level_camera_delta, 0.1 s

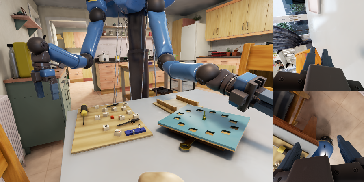R -420 164 651, 0 100 0, -91 0 42, 94. L 347 144 314, 48 32 -82, 8 91 40, 19. Base. Camera 267, -1 24 97, 100 5 0

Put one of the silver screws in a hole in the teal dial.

R500500500 L458516504516499509500 B500500500
